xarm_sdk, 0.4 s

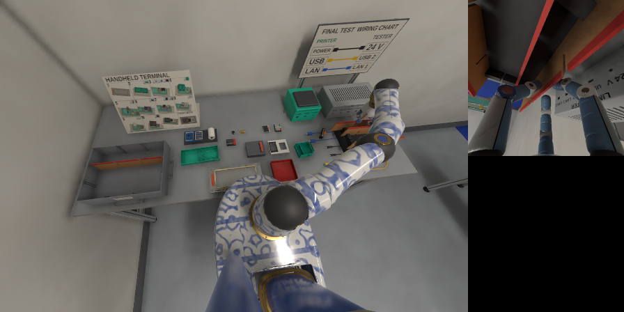R 469 -623 114, 9 -43 -90, 99 -1 10, 22, tips 0 -17 147, 17 10 146, -18 10 146. Base. Head -7 63. Camera 3 143 787, 45 -6 -89, -13 -99 0
arm.set_servo_cartesian([468.6, -623.2, 114.3, 173.6, 25.6, 86.7])
arm.set_gripper_position(132)
arm.move_thumb(0.0, -16.7, 146.6)
arm.move_index(16.8, 10.0, 146.4)
arm.move_middle(-18.0, 10.3, 146.2)
base.move(0.0, 0.0, 0.0)
head.move(-7.3, 63.0)

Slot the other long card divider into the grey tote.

arm.set_servo_cartesian([468.3, -623.4, 114.1, 173.6, 25.6, 86.7])
arm.set_gripper_position(52)
arm.move_thumb(0.0, -10.2, 146.6)
arm.move_index(10.6, 5.8, 146.5)
arm.move_middle(-11.7, 7.1, 146.3)
base.move(0.0, 0.1, 0.0)
head.move(-7.2, 62.9)
